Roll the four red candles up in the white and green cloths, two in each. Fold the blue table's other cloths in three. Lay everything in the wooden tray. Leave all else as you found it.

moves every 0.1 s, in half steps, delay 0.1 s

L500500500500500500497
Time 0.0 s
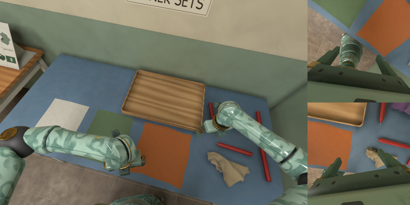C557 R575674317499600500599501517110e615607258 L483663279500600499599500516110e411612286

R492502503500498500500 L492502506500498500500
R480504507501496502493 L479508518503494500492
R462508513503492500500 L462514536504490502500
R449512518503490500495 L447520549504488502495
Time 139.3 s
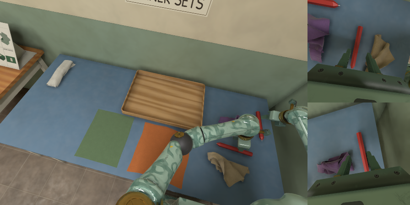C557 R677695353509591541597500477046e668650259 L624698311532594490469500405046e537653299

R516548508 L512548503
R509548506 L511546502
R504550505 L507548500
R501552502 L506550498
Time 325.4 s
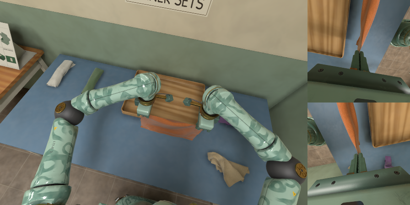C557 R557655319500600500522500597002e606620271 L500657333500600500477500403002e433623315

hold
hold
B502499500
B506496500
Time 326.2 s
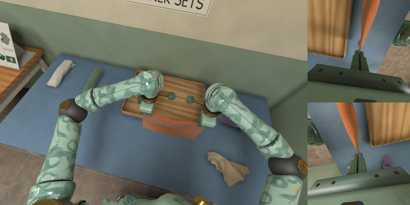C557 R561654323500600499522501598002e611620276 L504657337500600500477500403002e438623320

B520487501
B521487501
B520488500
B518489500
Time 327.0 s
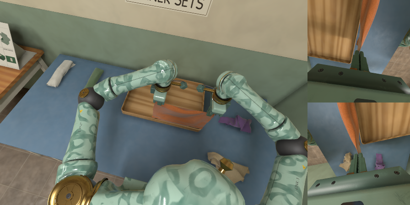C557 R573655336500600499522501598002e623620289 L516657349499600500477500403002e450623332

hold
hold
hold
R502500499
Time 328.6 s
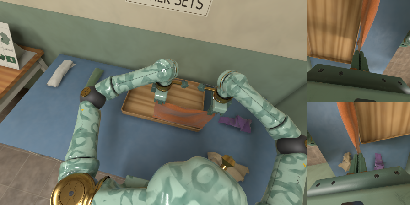C557 R574654336500600499522501598002e622620289 L516657350500600500477500403002e450623332

R502502540 L504500542
R504502549 L503502552e518494501
R505504554 L505502554502500499500
R505506554503502500500 L505502554
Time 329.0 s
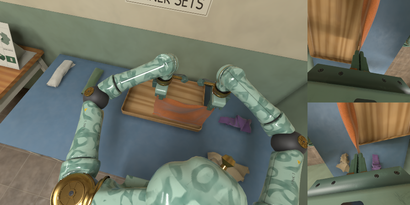C557 R575655346500600499522501598002e616621293 L517657359499600500477499403002e454622332

R504506549 L505506551
R506508548 L505508551502500499500
R504514546502500499500 L504512549
R504518546 L506516548
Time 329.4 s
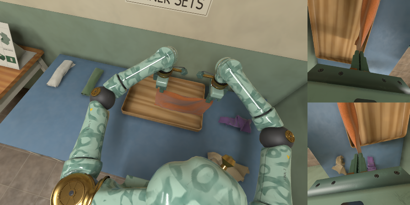C557 R576657357499600499523501597002e608623298 L518659371500600499477499403002e462624332

R504526546 L506524548
R504536542 L504532546
R502544530 L503540535
R501544519502500499500 L504544522
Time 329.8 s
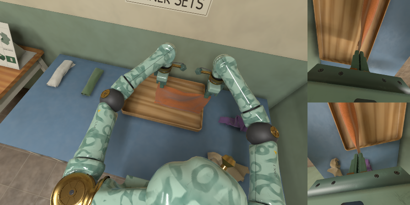C557 R577663367500600500523500597002e599626301 L519665380500600499477499403002e470627331

R502538509 L503538510
R501528502 L500528503
R499516498500500500500 L500514500
hold
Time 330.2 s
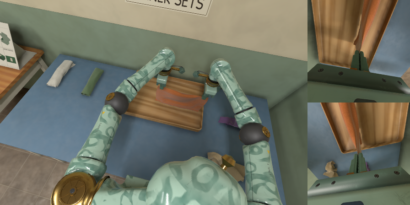C557 R577671369500600500523500597002e598630301 L519673382500600500477500403002e471630330

hold
hold
R499500498 L500500497
R498504494 L498504494
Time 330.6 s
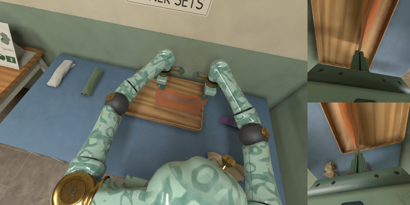C557 R577671369500600500523500597002e598630301 L520673382500600500477500403002e471630330

R499508488 L496510488
R497514482e514522492 L496516481
R496520478 L494520475
R494522475 L494522472
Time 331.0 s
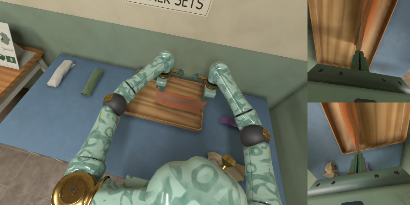C557 R576673366500600500523500597002e601634299 L519676380500600500477500403002e467634330

R495522474 L494524475
R495524474 L494524475
R495524476 L494524475
R493522478 L494524475
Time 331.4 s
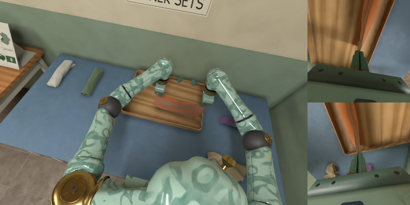C557 R576678361500600500523500597002e605637297 L518681375500600500477500403002e462638330

R495522476 L494524475
R494524475 L494524475
R494524475 L495524476
R494524475 L495524476
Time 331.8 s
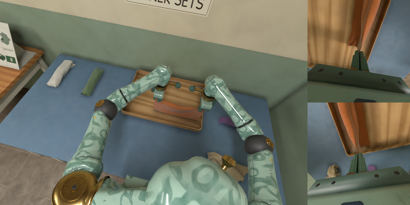C557 R574684356500600500523500597002e609643294 L516687369500600500477500403002e457643329

R495524476 L495524476e484526492
R495524476500502500500 L494526475
R495524476 L495526476
R495524476 L495524476
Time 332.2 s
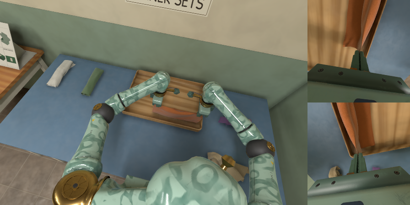C557 R573690351500600500523500597002e612647291 L515692364500600500477500403002e453648327

R495524476 L495524476
R496520481 L496520481
R497514485 L498514487
R498506491
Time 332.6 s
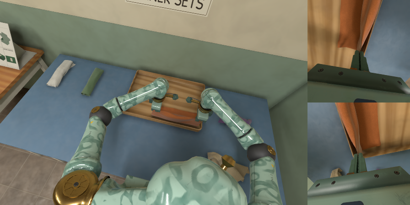C557 R572695346500600500523500597002e614650289 L514697360500600500477500403002e451651326

L499502498
L499500498
hold
hold
R501502504 L501500504500498500500
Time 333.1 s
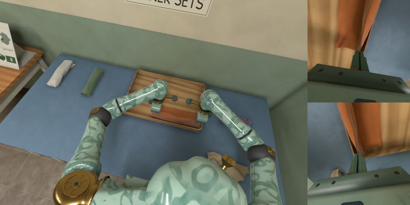C557 R572695346500600500523500597002e614650289 L514698359500600500477500403002e451652326

R502504509 L503502510
R502508513500498500500 L503504515
R503512518 L503508518
R503514518 L504510519
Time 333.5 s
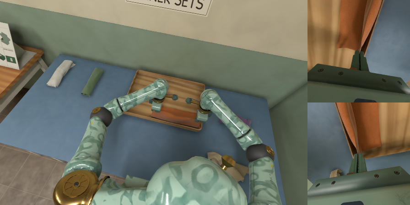C557 R572697348500600499522501597002e612651290 L515699362500600500478500402002e453652326

R503516518 L504514519502500499500
R505516516 L504516519
R503518515 L503518518
R503518515 L505518516
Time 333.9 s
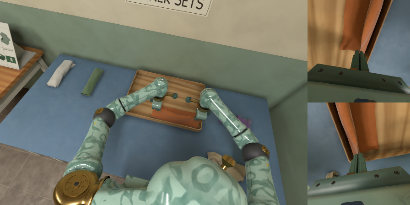C557 R573700352500600500522500597002e609652290 L516702365500600500478500402002e455653326

R503518515 L503518515
R502518516 L503518515
R505518516 L503518515
R505518516 L503518518
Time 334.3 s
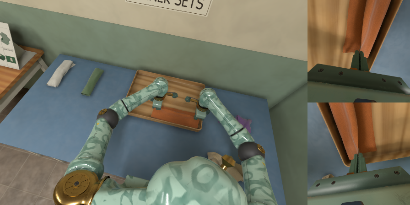C557 R574704356500600500523500597002e605653292 L516707369500600500478500403002e460654325

R503518515 L506516518
R503518515 L505516516
R502516516 L503516518
R502516516 L503516518
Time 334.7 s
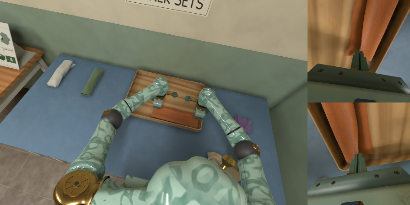C557 R575709360500600500522500597002e601654293 L517711373500600500478500403002e464654325

R502516516 L505516516
R503518515 L503518515
R503518515 L503516515
R503514510 L502512513
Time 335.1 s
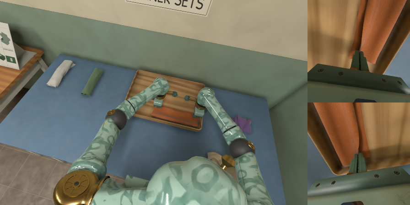C557 R576712363500600500523500597002e598653295 L518714376500600500478500403002e468653324

R503508508 L502508509
L501504504
R500500500
hold
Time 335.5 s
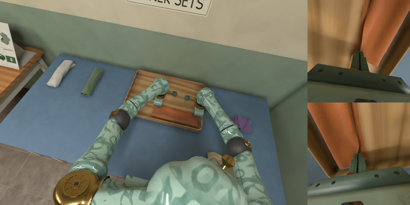C557 R576714365500600500523500597002e595653296 L519717379500600500478500403002e472653324

hold
R501498502500500500510 L500500500500500500510
R500498503498500501508 L501500502500500500508
R501498504 L502498503
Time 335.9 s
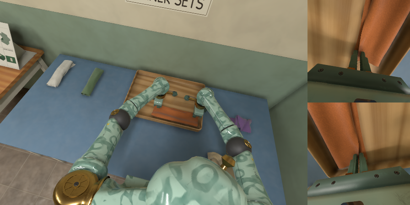C557 R576714366500600500523500597010e594653296 L519717379500600500478500403009e472652324

R501498504500500500504 L502498503500500500504
L502500503
R501500502 L501500504
R501500502
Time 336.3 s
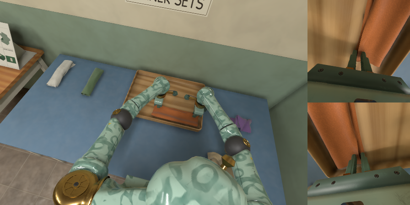C557 R577714366500600500523500597014e593652297 L519717380500600500478500403013e474651324

hold
hold
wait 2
R502498506500500500506 L503498508500502500506
R504494512499500498510 L503494515501502502510
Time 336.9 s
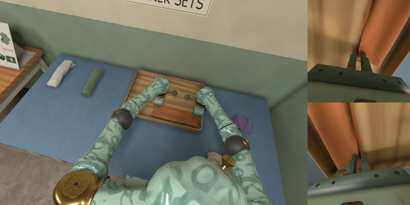C557 R577714367500600500523500597014e592651297 L519717380500600500477500403013e475650324

R503484510 L503484510
R500474503502500499503 L498476501502500499503
R498464497 L498464494
R499458496 L498456491500500500500
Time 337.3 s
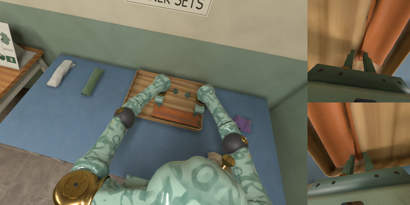C557 R577711369501600500523500597027e592649298 L519713382500600500477501403026e474649325

R500456493 L498456491
R498458491500500500504 L498460491500500500504
R498460491 L497462490
R497462490 L496462488
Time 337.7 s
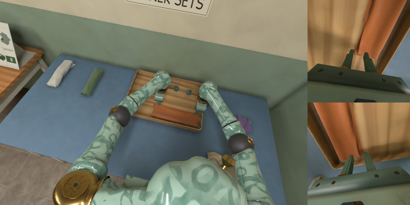C557 R577702367501600500523500597031e596648297 L519704380500600501477501403030e470648326

R498464487 L497462485
R497464485 L497464482498500501500
R497470485 L497472485
R497480490498500501503 L497480490498500501503
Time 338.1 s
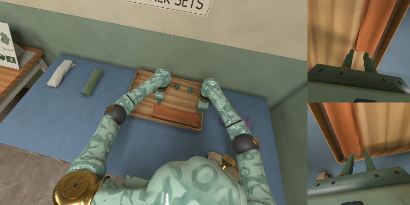C557 R576694364501600500523500597031e600646297 L518697378500600501477501403030e466647327

R498490494 L498490494
hold
L499498498
hold
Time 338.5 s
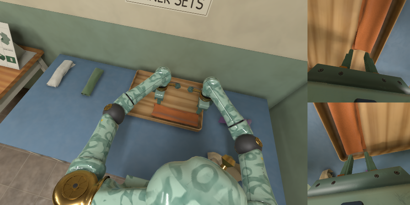C557 R576692363500600499523501597034e601646297 L518695377500600500477500403033e466646328

hold
hold
B498498500
B493491500
B486482499
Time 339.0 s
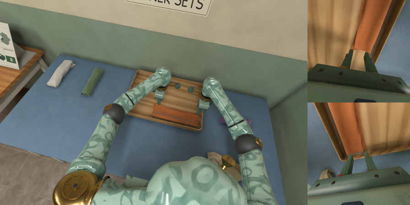C557 R577693362500600499523501597034e602646295 L519695376500600500477500403033e467646326

B480474499
B475468499
B471463499
B469461499
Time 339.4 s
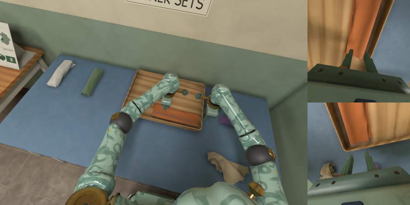C557 R588692349500600499523501597034e613646282 L530695362500600500477500403033e478646313

B470462499
B473466499
B478472499
B484479499
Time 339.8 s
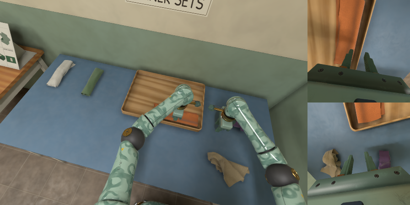C557 R599692335500600500523500597034e622646270 L542695348499600500476500403033e488646301

B491488500
hold
hold
hold
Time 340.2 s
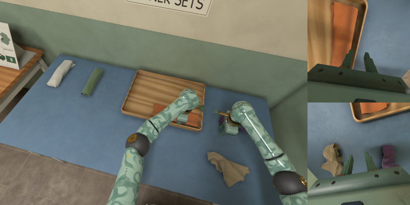C557 R602692331500600499523501597034e627646264 L545695345500600500476500403033e492646296

hold
hold
hold
hold
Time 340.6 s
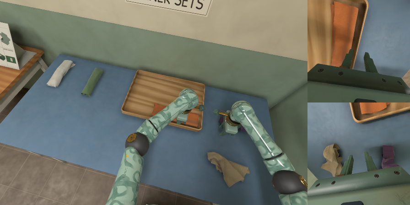C557 R603692331500600499523501597034e627646264 L545695345500600500476500403033e492646296

R503500483500506500500 L512502489
R506502464500514500500 L527504475
R511506445502522499500 L540506460
R512510432500528500500 L550508453
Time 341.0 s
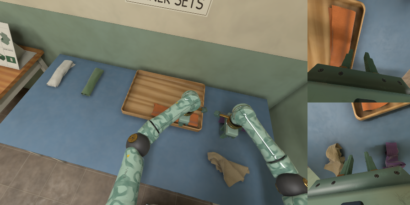C557 R604693324501600500532500595034e634648260 L550696340500600500476500403033e494648295

R513510423500530500500 L555512450
R512510422500532500497 L557512449500500500503
R511512420500532500500 L557512449
R514512421498532501500 L557510449499498498500
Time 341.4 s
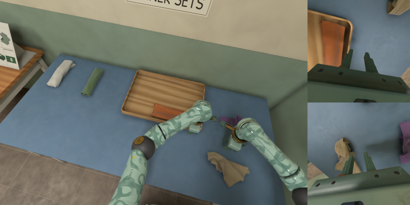C557 R606696307501600501553499585031e648651250 L562698329499600501476500403036e500650293

R514510421498532501500 L557510449
R512510422498532501500 L557510449
R512510422500530500500 L555512447
R512512422500530500500 L554512448
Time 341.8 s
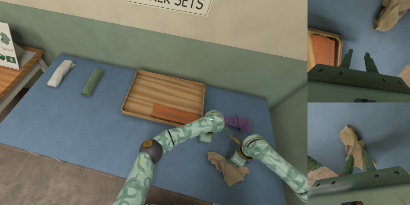C557 R609698290500600500571499570031e658650239 L574701318500600500477500403036e508652290

R512512422498532501500e537502446 L555510450
R513510423498532501500e533502446 L553510451
R511508437500524500500 L545508460
R506506454500518500500 L531506472
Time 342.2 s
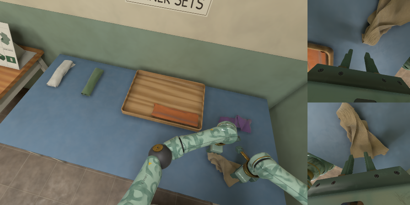C557 R611701275500600501584500554031e665650228 L585703308500600500477500403036e516652286

R502504476 L517502485
hold
hold
hold
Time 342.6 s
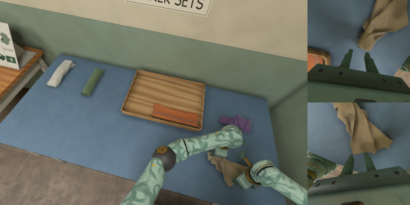C557 R611701272500600500587500550031e666650226 L587704306500600500477500403036e518652285

R500504497 L498504494500500500508
R501512494500502500500 L497512485500500500520
R500520493 L497520480
R501526492499502498500 L499526478500498500505
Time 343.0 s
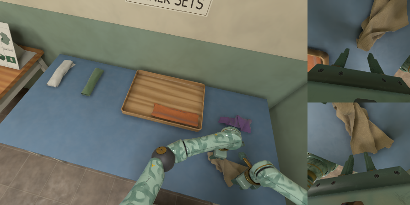C557 R611704271500600500587500549031e666651225 L587706304500600500477500403056e517654284

R500530493 L498530484
R499532496500502500500 L500534490
R499534496 L501534494
R500534497 L502534496
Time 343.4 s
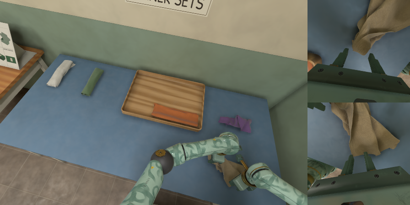C557 R611711270500600499588500548031e665655223 L587713301500600500478500402061e517658282

R500528497 L500528497
R499520498 L499520498
R500510500 L499510498
L498504501
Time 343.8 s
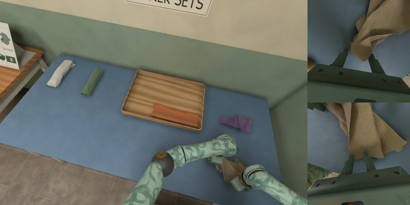C557 R612715270500600500588500548031e664657222 L587718301500600500478500402061e517660281

hold
hold
R499500498
R499502498
R499504498
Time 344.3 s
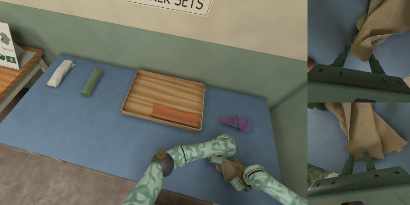C557 R611716270500600500588500548031e664657222 L587718301500600500478500402061e517660281

R500504500
R500504500
R499504498
R499504498
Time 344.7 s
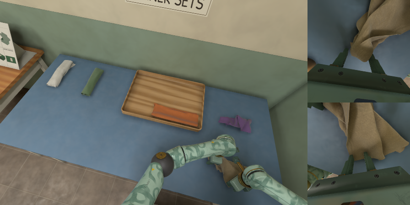C557 R611717270500600500588500548031e664658222 L587718301500600500478500402061e517660281

R500504500500500500497
R500506500500500500496
R500506500500500500497
hold
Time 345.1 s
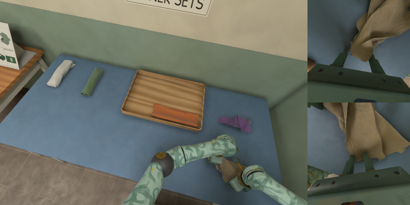C557 R611717270500600500587501549025e664658222 L587718301500600500478500402061e517660281

R502504499
R502504499499500498496
hold
R500504500500500500497
hold
